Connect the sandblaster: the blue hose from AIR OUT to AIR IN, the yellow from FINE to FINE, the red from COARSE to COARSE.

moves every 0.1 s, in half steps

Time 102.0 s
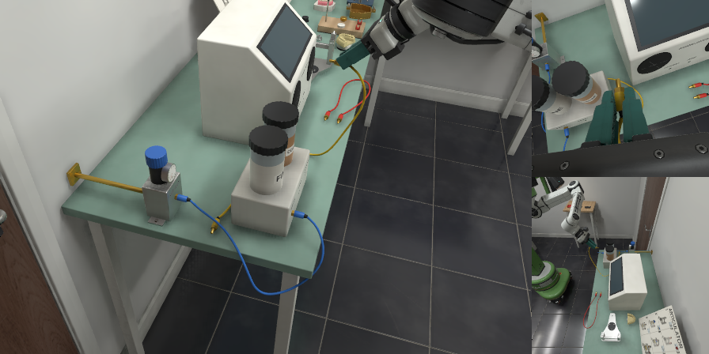C542 R547621473439573530544500590012e559549382

hold
hold
hold
hold
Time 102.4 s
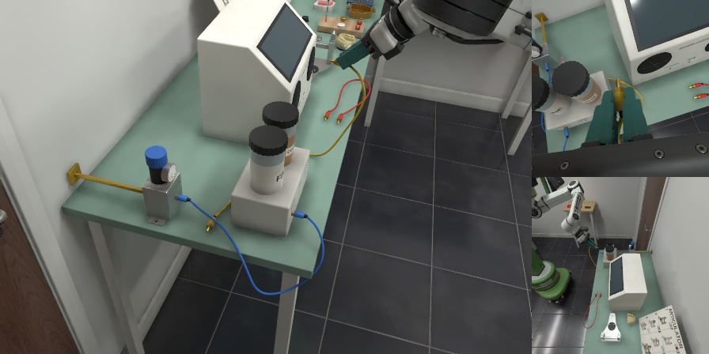C542 R547621473439573530544500590012e559549382

hold
hold
hold
hold
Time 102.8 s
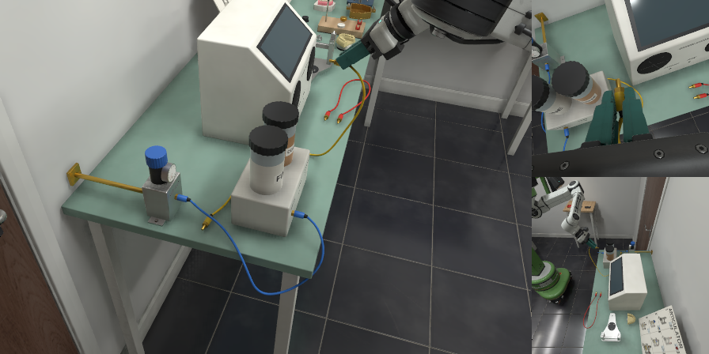C542 R547621473439573530544500590012e559549382

hold
hold
hold
hold
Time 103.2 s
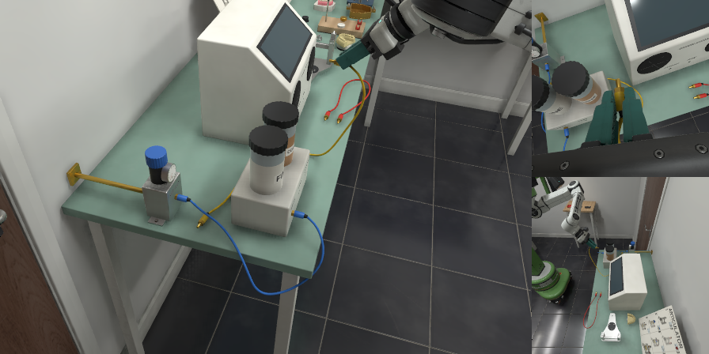C542 R547621473439573530544500590012e559549382

hold
hold
hold
R502504499
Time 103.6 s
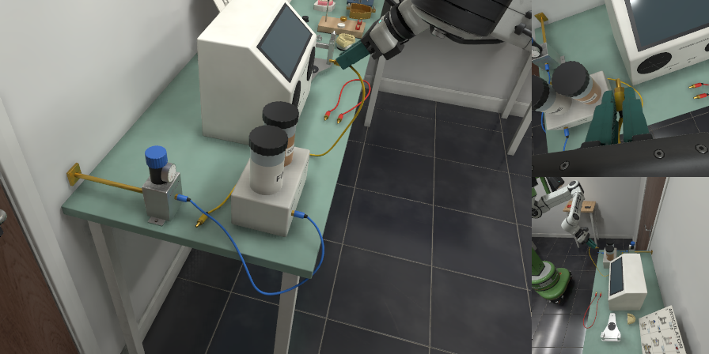C542 R547621473439573530544500590012e559549382

R503524498500496500500
R507548496500492500500
R508576495500490500500
R512594493500488500500
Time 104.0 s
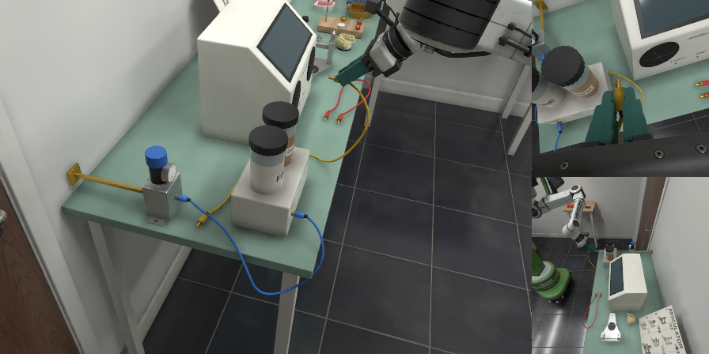C542 R548634472437573526539500592012e557555385

R515604486500486500500
R515604479500486500500e493564530
R514600465500490500500e494562513
R513594454500492500500
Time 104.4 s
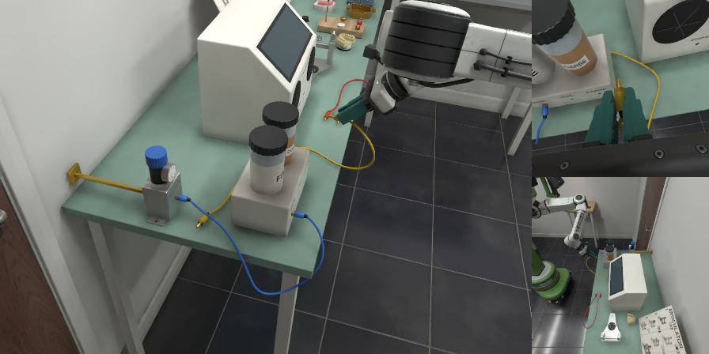C542 R551655467435573521530500595012e555569391

R514588439
R512580429500498500500
R507572420
R500566417
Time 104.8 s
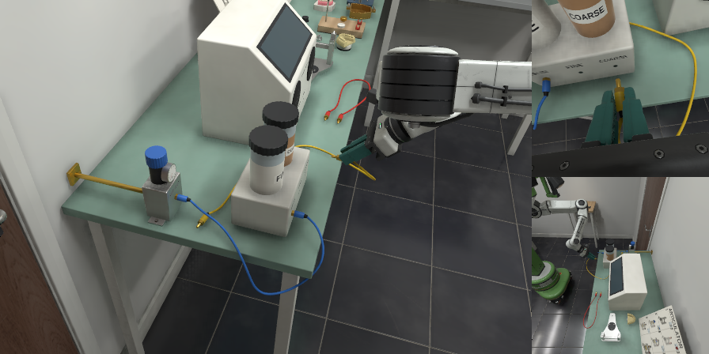C542 R553672451435573520529500596012e554581383

R484554418
R470542422e501502438
R460534445
R459532472
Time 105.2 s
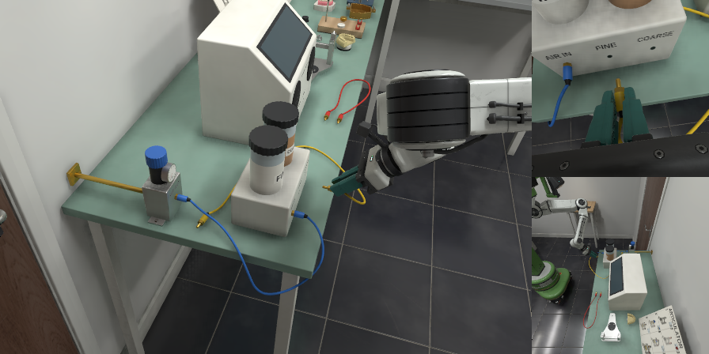C542 R546681438435573520529500596012e555583371

R459532495
R464530504
R480516506
hold
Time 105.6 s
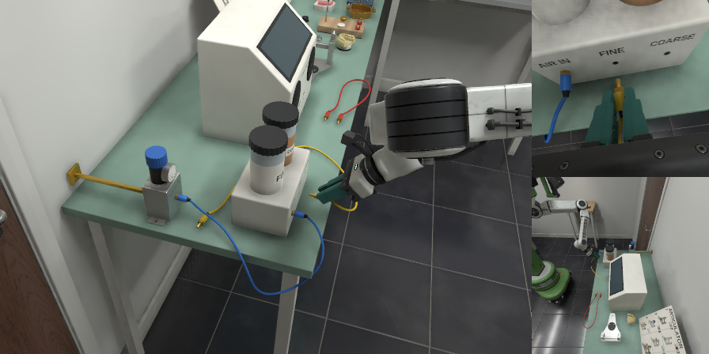C542 R540687438435573520529500596012e555586370

hold
R500500500
hold
hold
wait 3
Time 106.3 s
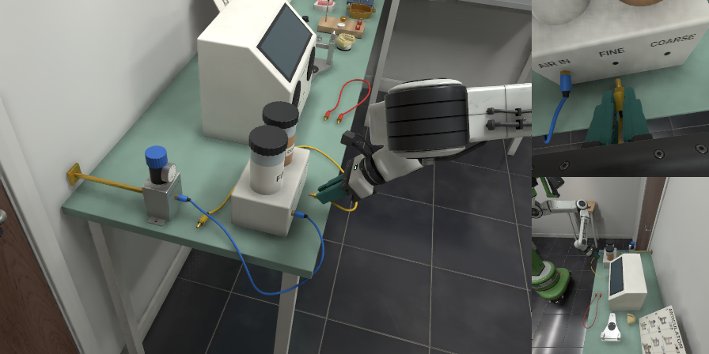C542 R540687438435573520529500596012e555586370

R489498505
R476498508499500498500
R475500509
R481498507
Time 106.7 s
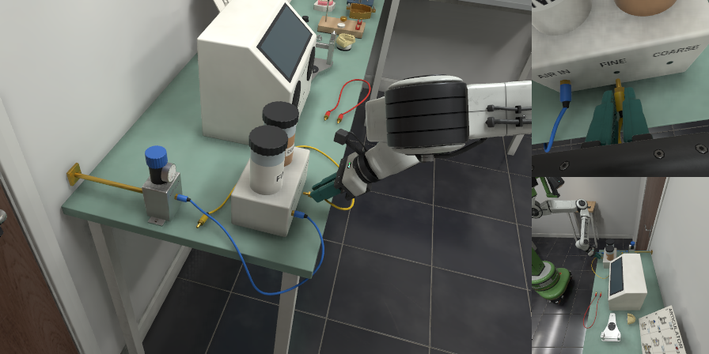C542 R536687439435574519529500596012e555585371

R486498504
R489498502
R492500503
R492500503
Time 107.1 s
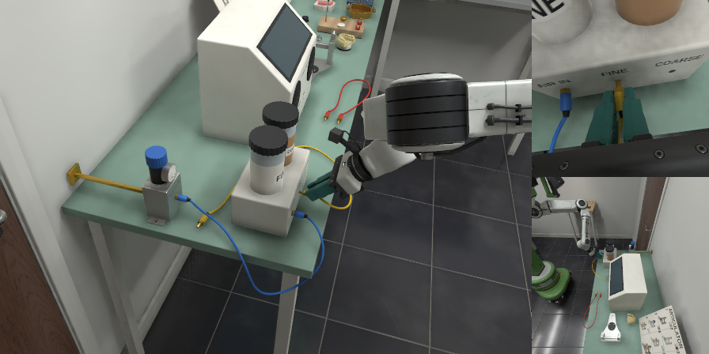C542 R534686440435574519529500596012e555584371

hold
hold
hold
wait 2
R490500504
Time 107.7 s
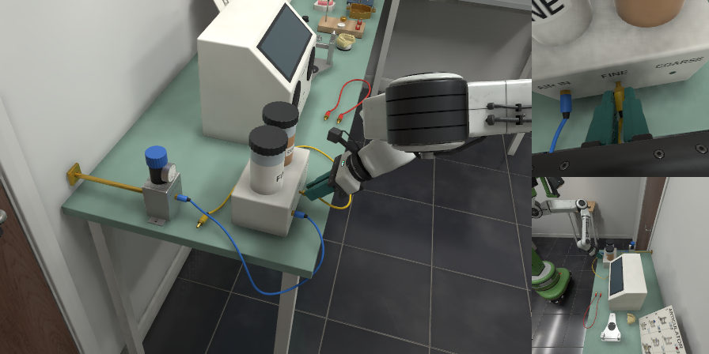C542 R534686440436574519529500596012e555584371

R483500506
R481500507
R479500508501500502500
hold
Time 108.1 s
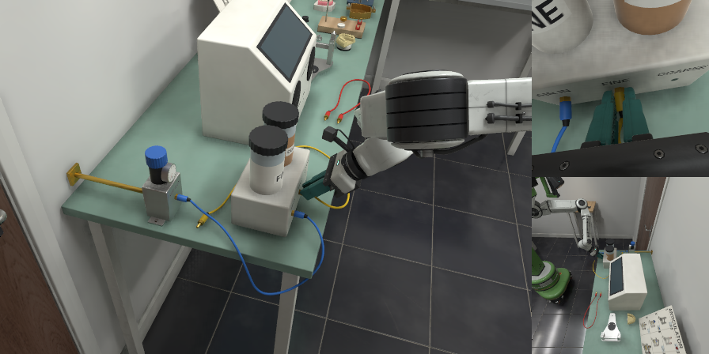C542 R531687441436575519528500596012e555584372

hold
R492498503
R498498501
R502498499
R504498500
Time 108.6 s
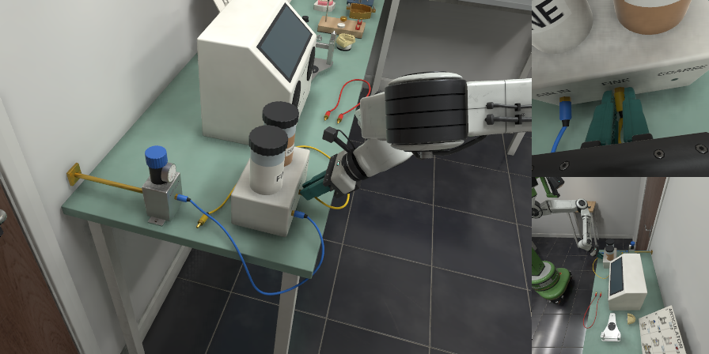C542 R531687441435574519529500596012e555584372

hold
R504498500
hold
hold
R504498500500500500515
R504498500500500500511
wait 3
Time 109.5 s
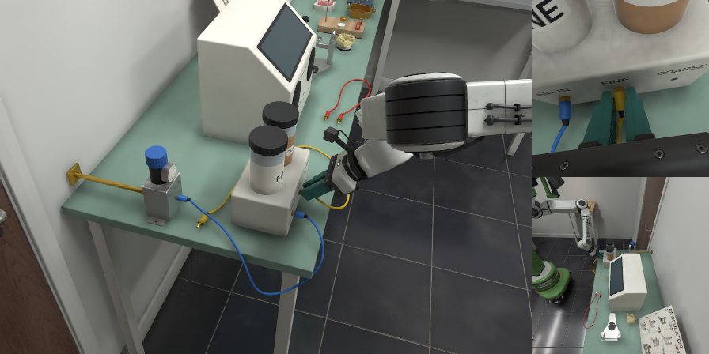C542 R532687441435574519529500596020e555585372

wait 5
R502500499
hold
hold
hold
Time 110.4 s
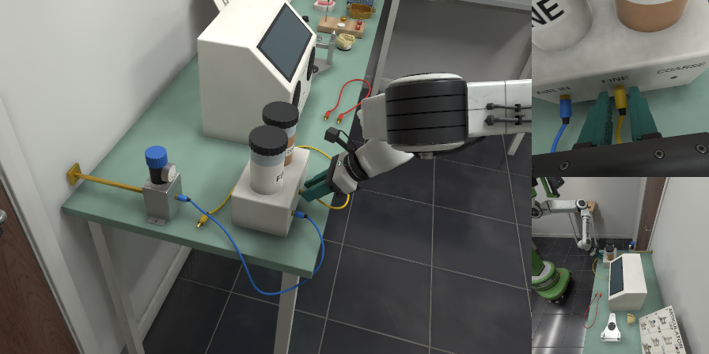C542 R532687440435574519529500596023e555585372

R511480495
R524458492500498500500
R531432490500494500500
R531418490499486498532
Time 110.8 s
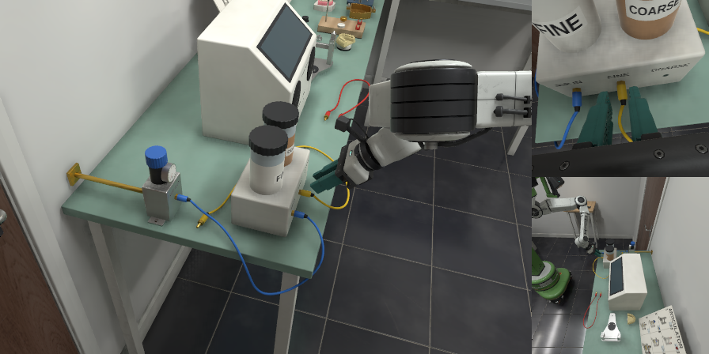C542 R537676439435574517526500597023e555579370

R526414493501476497500
R518416495501468497500e501452513
R514420496498466497500e502456522
R512424497498464497500e502460522
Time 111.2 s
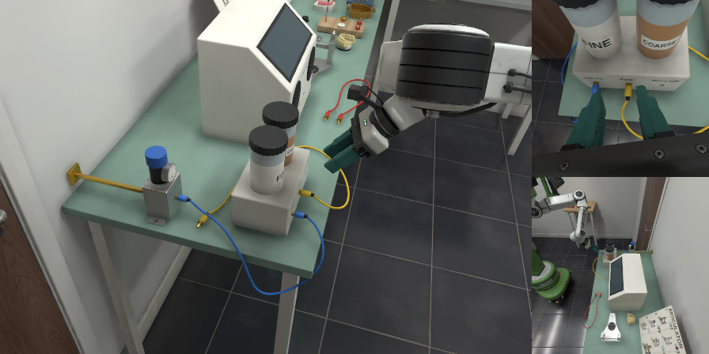C542 R541659438434575503504500600044e555568371

R512428497501464497500
R514432496501464497500
R518436495501464497500
R520440494501464497500
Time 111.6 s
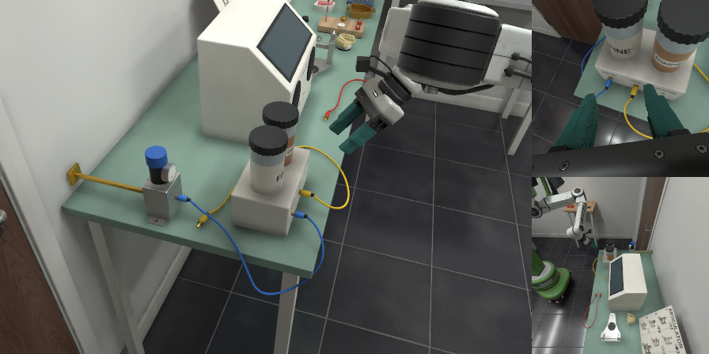C542 R545645437437577486477499597055e556562375

R522442493501464497500
R522446493501464497500
R524450492500466496500e506476520
R524456492500468496500e508464521
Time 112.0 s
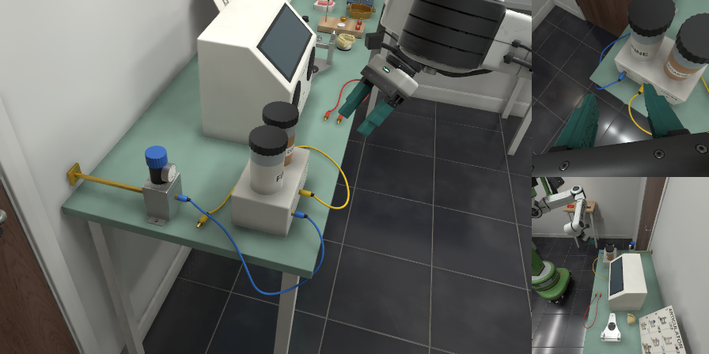C542 R549633435445579471454500589055e556558378

R520462494499472498500e509464522
R515472498500480500500e508470516
R509484499500488500500e505484511
hold
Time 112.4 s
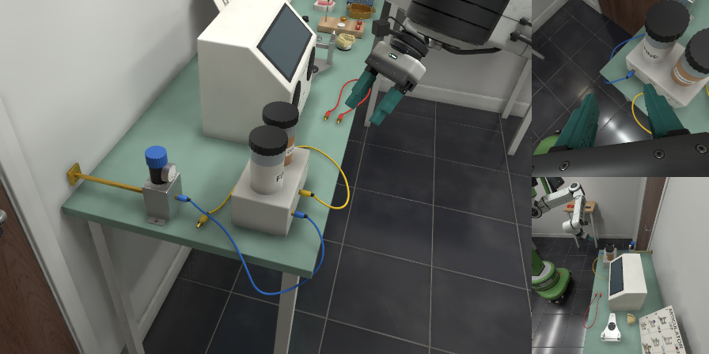C542 R552628435450579465442500582055e558552382

hold
hold
hold
B502498501
B506495504
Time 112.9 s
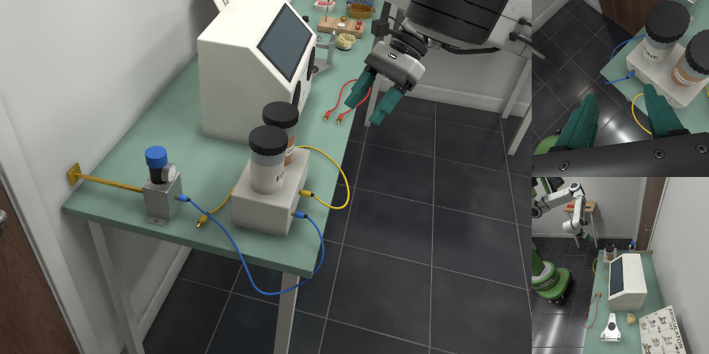C542 R551628435450579464442500582055e558552382

B511491506
B516486508
B520483511
B523480513
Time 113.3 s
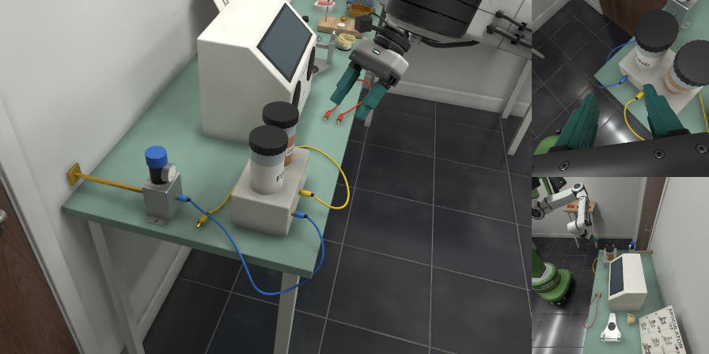C542 R544628439451579463440500580055e553552386

R499500498 B527477515
B531474517
B533472518
B535470520
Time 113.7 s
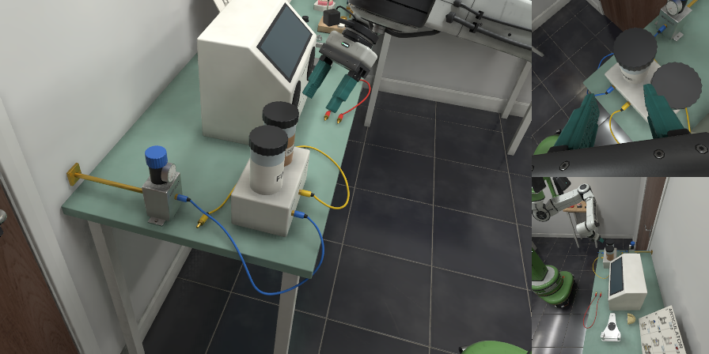C542 R530628445453579460436500577055e542552392

B537469520
B538468520
B538468521
B537469521
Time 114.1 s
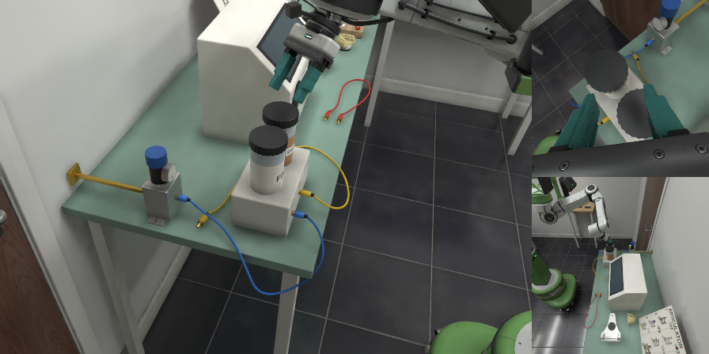C542 R514628451456579457431500572055e529552399

B536470520
B534471519
B532472518
B530475516
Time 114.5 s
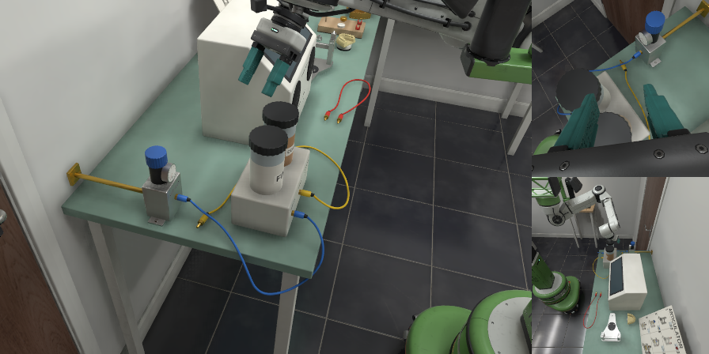C542 R499628456458579455427500568055e517552405

B526478514
B522480512
B518484510
B514488508
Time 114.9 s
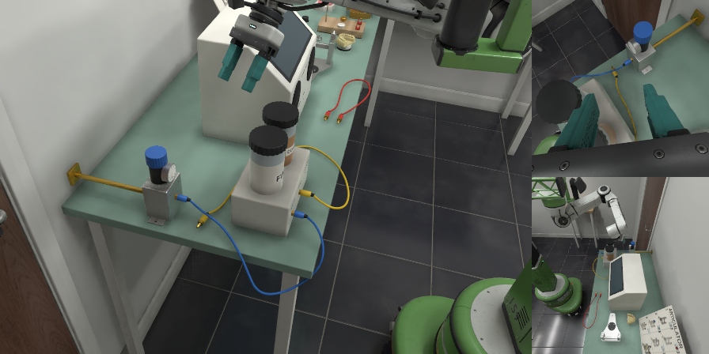C542 R489629459460579453424500565055e508552409

B510492506
B505496503
hold
hold
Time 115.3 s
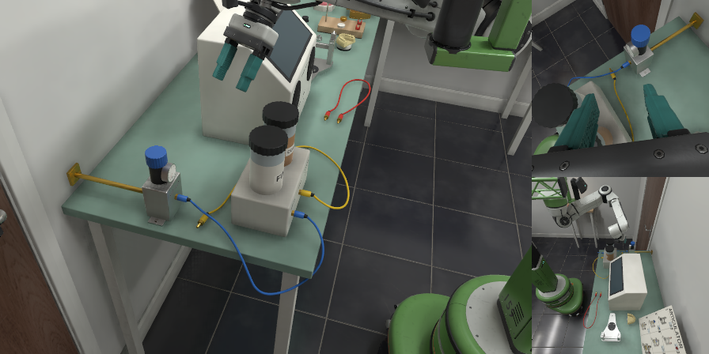C542 R487628459460579453424500565055e506552410

hold
R499502498500498500472
R491518486498492501500
R483538473497486502500
R472558459495478503500
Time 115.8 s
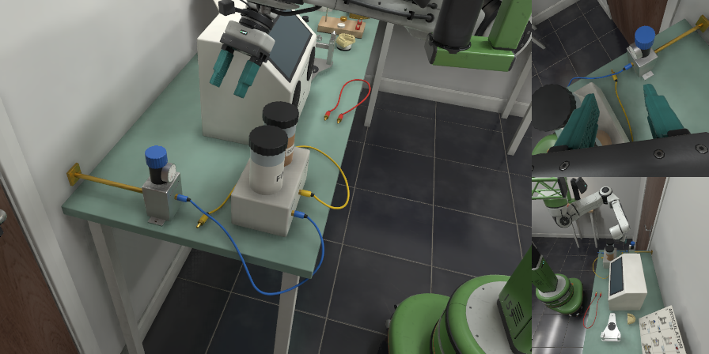C542 R485632456462578450420500561055e505555409

R468572449493474504500e491544496
R465580444493472504500e492532510
R464582447493470504500e491536513
R470584453492474505500e490552514
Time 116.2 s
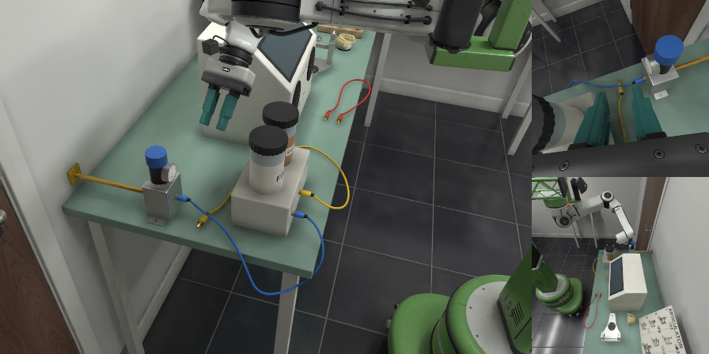C542 R478649445472574439409501542027e503564410

R478586462490478506500e490562518
R489584471489484505500
R495582482489490505500
R501582487487494506500
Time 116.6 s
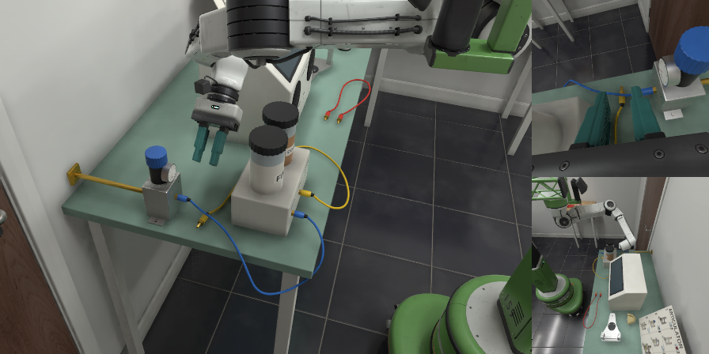C542 R475667438478568430405500530027e501578414

R505580492487496506500
R506570494489496505500
R504554495492498503500
R503530498496500500500
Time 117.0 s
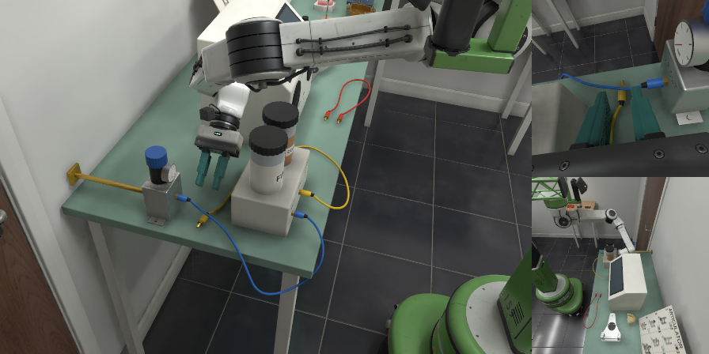C542 R476682436478561424404500528027e502591421

R502510499
hold
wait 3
R498498501
hold
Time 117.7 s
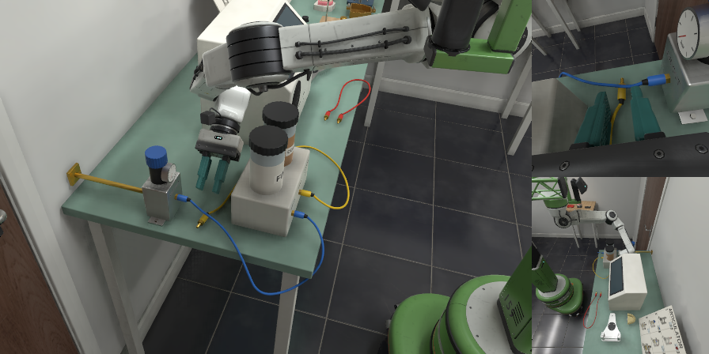C542 R476684436478560423404500528027e502592422

hold
hold
R501520494500500500496
R501540490
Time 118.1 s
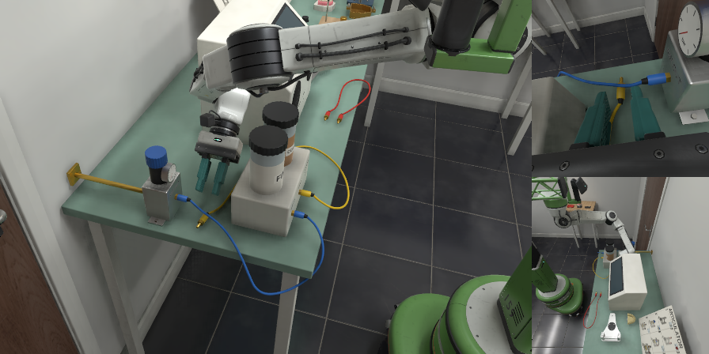C542 R476687436478560423404500528027e502593422

R499542484e507524503
R497532481
R496526479
R494524475
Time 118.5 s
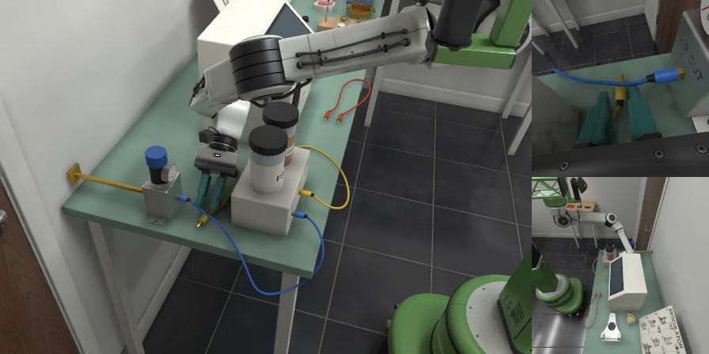C542 R475694432478560423404500528023e503598421

R493518474
R494516475
R495510484
hold
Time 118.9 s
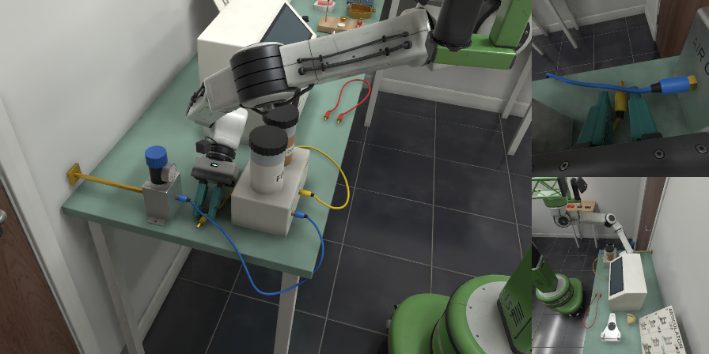C542 R474696427478560423404500528023e504600419

hold
hold
hold
hold
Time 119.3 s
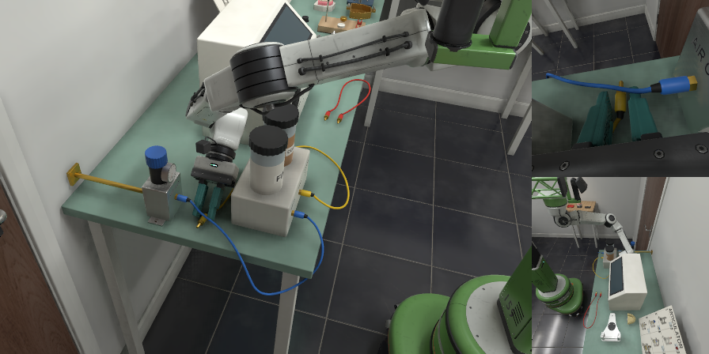C542 R474696428478560423404500528023e504600419

hold
R502498499500500500476
hold
R500500500
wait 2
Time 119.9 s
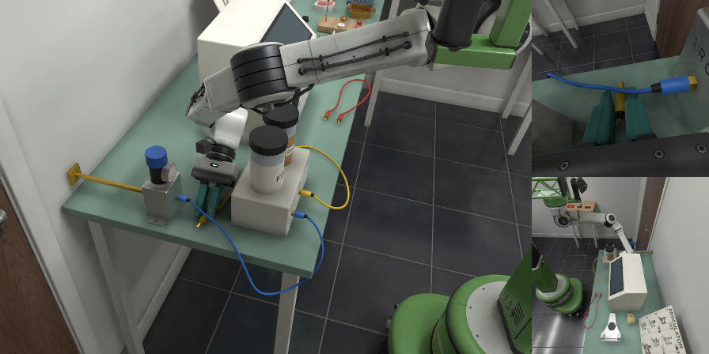C542 R474696428478560423404500528013e504600419

hold
hold
hold
R504494510
R510486527
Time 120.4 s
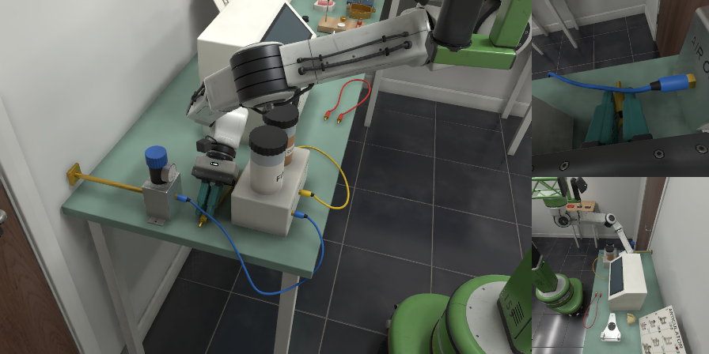C542 R474696429478560423404500528012e504600419

R513478544
R515472550
R511460547e494476525
R506442536504500500500e491458508
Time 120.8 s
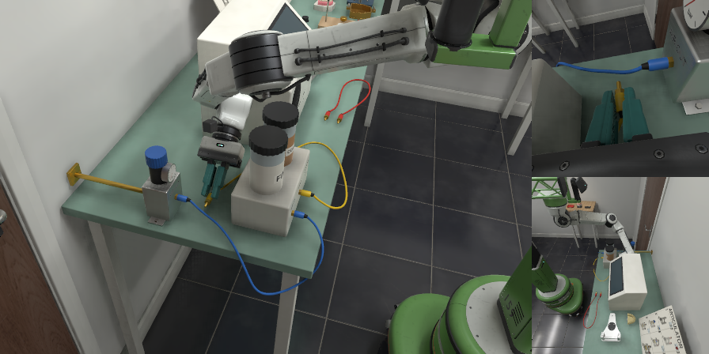C542 R477689439478561424404500528012e503597424

R503436524506500498500e491452494
R501442516506502498500e493454485
R499460510503502498500
R500480504502500499500
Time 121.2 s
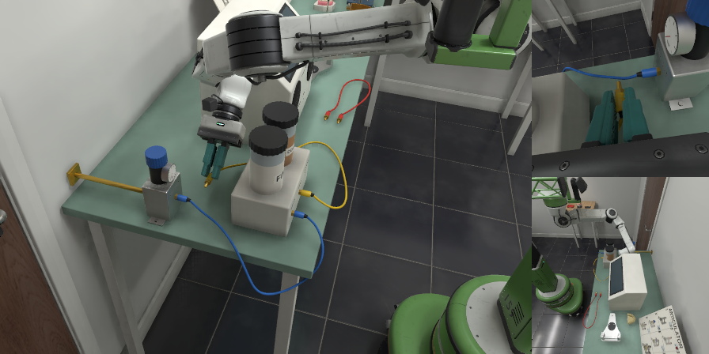C542 R477678442478564426404500529012e501588422

hold
hold
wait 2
R496476493502500499500
R491450489506502498500
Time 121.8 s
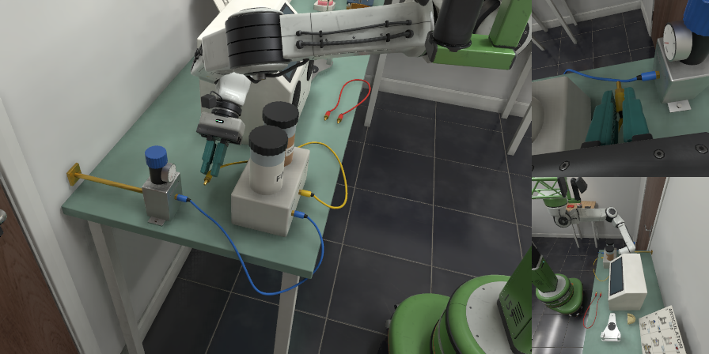C542 R476675441478565427404500529012e501587421

R486422485508506497500
R484408489508510497500e503420460
R483404503503520498500
R485412521500530500500
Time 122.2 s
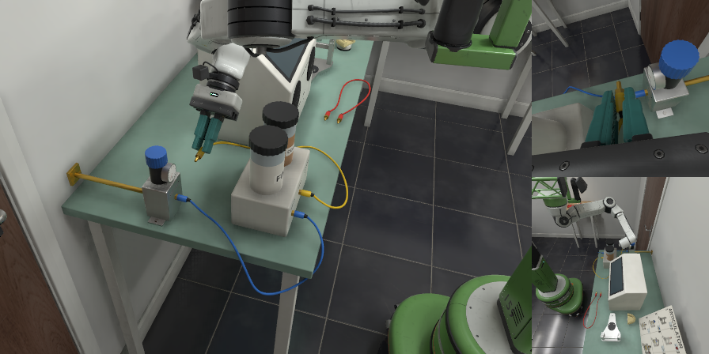C542 R473656441471568433408500540012e502571413

R489428535498534501500
R490440540498536504500
R490448544498536504500
R491450546495536503500e507450515
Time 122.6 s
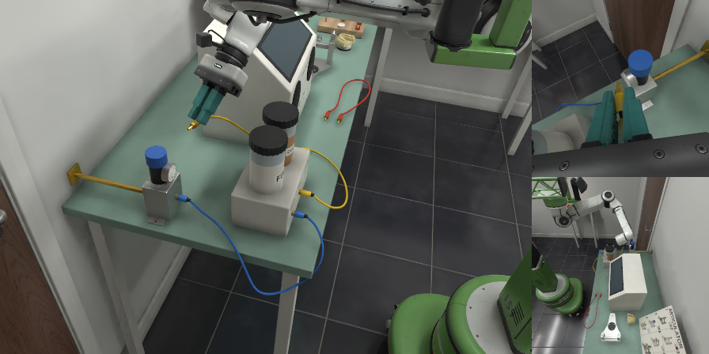C542 R470643449453567442422499563012e503560414

R491450546495538503500e509450518
R494450546498538504500e511452510
R495454545499536503500e512456504
R497458547497536502500e510464505
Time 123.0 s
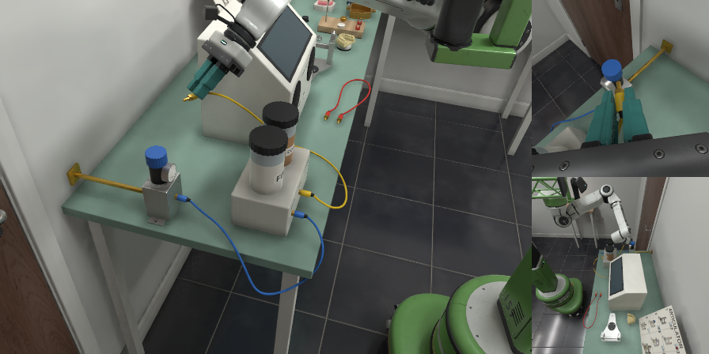C542 R469633459437564456442499582012e505549417

R498462549497538502500e508476495
R498464549498538504500e505490485
R500468549499538503500e502502477
R503472550499538503500e501506476
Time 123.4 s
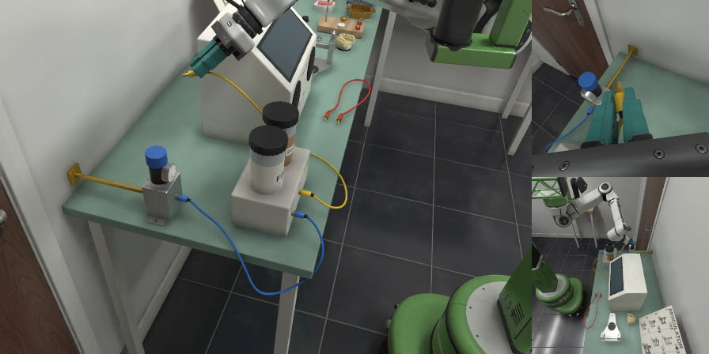C542 R469626470426562474467500595012e507547415

R506476551499538503500e499514477
R507480552499538503500e499514479
R509484551501536502500e501506483
R509486551501536502500
